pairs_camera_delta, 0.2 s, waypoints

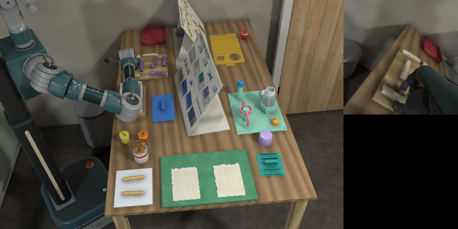R -212 -210 1888, 8 70 71, -4 -71 70, 6, tips 15 31 124, 16 60 125, 7 44 69, -10 40 62, -21 39 56. Base. Camera 1995, -8 -70 -71

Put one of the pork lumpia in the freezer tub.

position x=-1 y=-9 z=-12 grip=-6 thumb thumb_x=+1 thumb_y=+6 thumb_z=-2 index index_x=+1 index_y=-6 index_z=-2 middle middle_x=+0 middle_y=+0 middle_z=-3 ring ring_x=+0 ring_y=+0 ring_z=-3 little little_x=+0 little_y=+0 little_z=-2
